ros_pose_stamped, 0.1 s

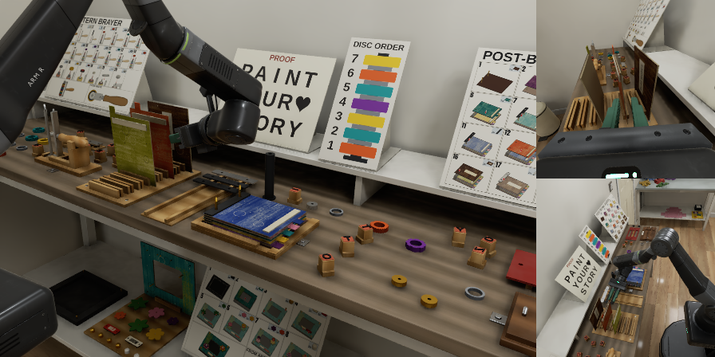R 630 -18 125, 27 90 -34, 96 -27 4, 20. Base. Camera -243 -716 462, 82 43 -37, 47 -88 2
pose: {position: {x: 0.6303, y: -0.0178, z: 0.1254}, orientation: {x: -0.644, y: -0.505, z: -0.468, w: 0.334}}
gripper: {position: 0.0197}
base: {forward: 0.0000, left: 0.0000, turn_left: 0.000}

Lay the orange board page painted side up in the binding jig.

pose: {position: {x: 0.6346, y: 0.0012, z: 0.1166}, orientation: {x: -0.593, y: -0.537, z: -0.464, w: 0.381}}
gripper: {position: 0.0198}
base: {forward: -0.0001, left: 0.0001, turn_left: 0.000}
